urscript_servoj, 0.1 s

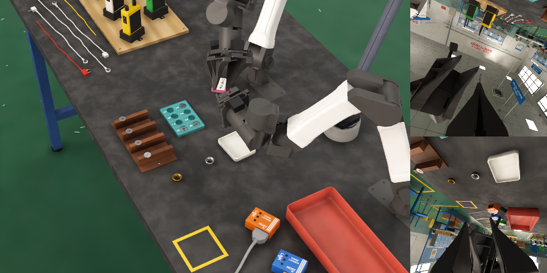R joints 22 -32 123 49 69 -50, 292 -176 1029, 43 56 -71, -90 29 -31, 34. L joints 42 21 119 -57 36 17, 326 -132 1034, -11 -99 7, 97 -12 -20, 0. Camera 1095 893 2207, -40 -57 -71, -82 57 1
servoj([0.3777, -0.5606, 2.1475, 0.8536, 1.2042, -0.8662]) # right
rq_move(139) # right
servoj([0.7282, 0.3618, 2.0692, -0.9877, 0.6243, 0.3010]) # left
rq_move(255) # left

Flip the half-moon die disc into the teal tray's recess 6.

servoj([0.4642, -0.6191, 2.2071, 0.7725, 1.3214, -0.6896]) # right
servoj([0.7088, 0.4224, 2.0303, -0.9821, 0.6027, 0.6836]) # left
